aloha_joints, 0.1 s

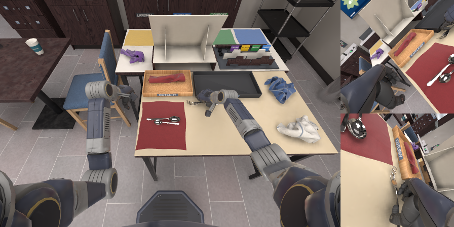R joints 29 40 -53 52 45 -40 -51, 645 -205 5, 25 -22 -94, 68 73 1, 17, tips 17 25 107, 18 69 108, 6 44 75, -10 40 66, -21 39 59. L joints 6 23 -3 92 10 -79 -14, 553 199 128, 0 0 -100, -98 20 0, 37, tips 15 -21 125, 21 -73 125, 4 -73 125, -13 -73 122, -27 -76 109. Torso joints 708. Base. Head 0 56. Camera 105 0 706, 56 0 -83, 0 -100 0
[0.113, 0.400, -0.050, 1.600, 0.183, -1.371, -0.237, 0.39, 0.015, -0.021, 0.125, 0.021, -0.073, 0.125, 0.004, -0.073, 0.125, -0.013, -0.073, 0.122, -0.027, -0.076, 0.109, 0.514, 0.700, -0.925, 0.900, 0.793, -0.701, -0.892, 0.18, 0.017, 0.025, 0.107, 0.018, 0.069, 0.108, 0.006, 0.044, 0.075, -0.010, 0.040, 0.066, -0.021, 0.039, 0.059, 0.708, 0.000, 0.000, 0.000, 0.000, 0.979]

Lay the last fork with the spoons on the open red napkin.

[0.113, 0.400, -0.050, 1.600, 0.183, -1.371, -0.237, 0.39, 0.015, -0.021, 0.125, 0.021, -0.072, 0.125, 0.004, -0.073, 0.125, -0.013, -0.074, 0.122, -0.027, -0.076, 0.109, 0.519, 0.688, -0.918, 0.917, 0.757, -0.715, -0.825, 0.17, 0.016, 0.025, 0.107, 0.017, 0.068, 0.107, 0.006, 0.044, 0.075, -0.010, 0.040, 0.066, -0.021, 0.040, 0.059, 0.708, 0.000, 0.000, 0.000, -0.001, 0.979]
